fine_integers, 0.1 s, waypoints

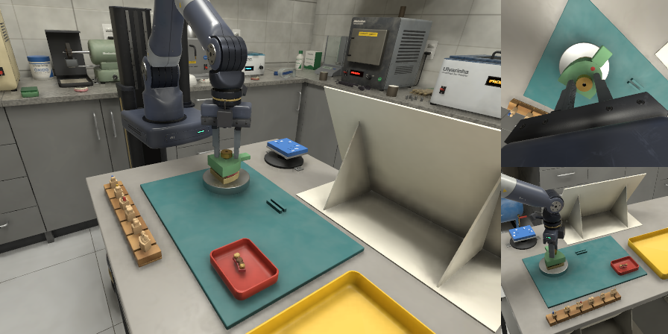R 559 -77 96, 1 0 -100, 69 72 0, 36. Camera 1068 -458 375, -66 60 -45, 65 75 5
55916,-7652,9628,11744,29092,44,3589

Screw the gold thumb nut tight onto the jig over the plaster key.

55854,-7611,9562,11971,28996,52,2089
